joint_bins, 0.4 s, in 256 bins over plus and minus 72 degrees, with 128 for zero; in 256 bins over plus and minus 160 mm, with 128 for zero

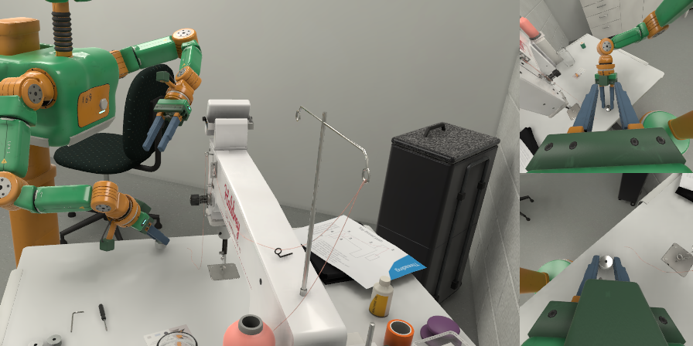R joints 11 37 -18 99 74 -71 -57, 368 -105 792, 20 65 -73, 95 -30 -1, 26. L joints 115 42 -119 118 -31 22 -67, 329 -53 1008, 2 -85 -53, -99 7 -15, 31. Torso joints 767. Camera 889 -1088 1451, -25 88 -39, 95 30 7

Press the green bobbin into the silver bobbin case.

128 128 128 127 128 129 127 0 128 128 128 128 128 128 128 98 128
